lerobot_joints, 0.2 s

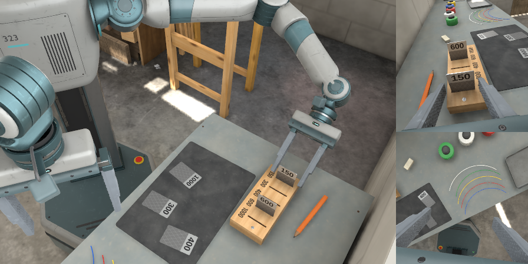R joints 119 -2 -102 52 -60 98 -128, 678 53 325, 0 0 -100, 0 -100 0, 128. L joints 41 86 -57 82 149 -57 -87, 568 551 58, 47 -69 -55, -82 -57 1, 68. Torso joints 630. Camera 1012 161 849, -63 20 -75, 30 95 0
{"right_j1.pos": 118.5, "right_j2.pos": -1.7, "right_j3.pos": -102.3, "right_j4.pos": 51.6, "right_j5.pos": -59.8, "right_j6.pos": 98.0, "right_j7.pos": -127.7, "right_grip.pos": 100, "left_j1.pos": 41.4, "left_j2.pos": 86.0, "left_j3.pos": -56.7, "left_j4.pos": 81.9, "left_j5.pos": 149.1, "left_j6.pos": -56.8, "left_j7.pos": -87.1, "left_grip.pos": 53, "t1.pos": 630.0}

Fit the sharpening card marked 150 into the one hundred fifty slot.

{"right_j1.pos": 118.6, "right_j2.pos": -1.6, "right_j3.pos": -102.3, "right_j4.pos": 51.7, "right_j5.pos": -59.8, "right_j6.pos": 97.9, "right_j7.pos": -127.6, "right_grip.pos": 100, "left_j1.pos": 41.5, "left_j2.pos": 86.3, "left_j3.pos": -56.6, "left_j4.pos": 82.1, "left_j5.pos": 149.0, "left_j6.pos": -56.9, "left_j7.pos": -86.9, "left_grip.pos": 53, "t1.pos": 630.1}
